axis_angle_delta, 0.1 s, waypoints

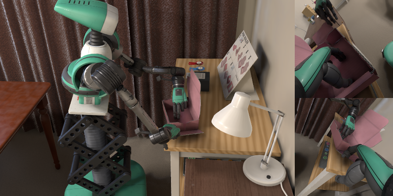R 358 -301 846, 12 29 -95, 39 87 31, 64, tips 15 10 124, 24 84 126, 6 94 125, -10 40 66, -22 39 60. L 426 -37 817, 1 -1 -100, 7 100 -1, 63, tips 14 -8 124, 24 -86 125, 7 -86 125, -10 -40 66, -21 -40 59. Base. Camera 261 -1467 1798, 1 85 -52, 100 -4 -5

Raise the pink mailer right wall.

right position: 2.3 1.4 0.7; rotation: 0.43 -0.08 0.90 9.1; gripper: 5.1; thumb: 0.0 0.6 0.0; index: 0.0 -0.4 0.0; middle: 0.0 -0.9 0.0; ring: 0.0 0.0 0.0; little: 0.1 0.0 -0.1
left position: -0.1 0.5 -1.2; rotation: 0.49 0.85 0.19 1.0; gripper: 6.2; thumb: 0.4 0.2 0.1; index: 0.0 0.0 0.0; middle: 0.0 0.4 0.1; little: -0.1 0.0 0.0
base: 0.0 0.0 0.0
